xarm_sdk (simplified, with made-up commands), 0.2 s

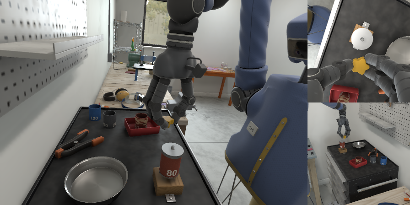R 571 129 186, 0 0 -100, 93 37 0, 20, tips 0 -21 176, 15 21 177, -15 22 178. Camera 685 535 385, -16 -92 -36, -99 13 10
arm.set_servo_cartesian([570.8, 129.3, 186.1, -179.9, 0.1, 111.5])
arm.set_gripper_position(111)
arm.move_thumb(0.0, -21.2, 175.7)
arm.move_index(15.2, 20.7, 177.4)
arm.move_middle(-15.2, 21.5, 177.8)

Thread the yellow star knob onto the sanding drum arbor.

arm.set_servo_cartesian([561.7, 157.0, 183.3, -179.9, -0.4, 118.5])
arm.set_gripper_position(26)
arm.move_thumb(0.0, -6.2, 169.7)
arm.move_index(15.2, 8.7, 172.6)
arm.move_middle(-15.2, 8.5, 173.6)
